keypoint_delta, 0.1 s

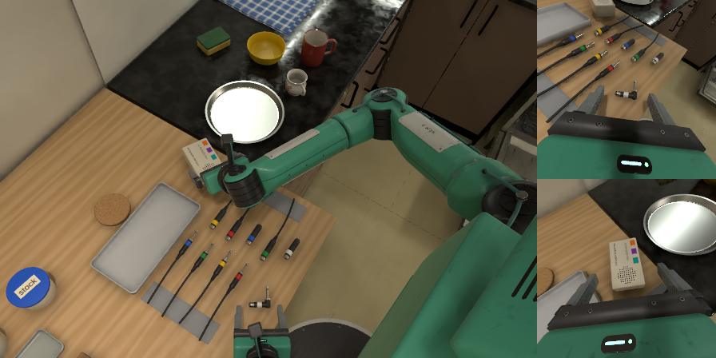R -74 913 545, -38 67 64, 86 0 51, 110. L 47 947 192, -2 59 81, 100 0 3, 80. Camera 999, 6 87 49, 100 -7 0

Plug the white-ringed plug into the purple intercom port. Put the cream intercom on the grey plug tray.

R499504500 L500502502
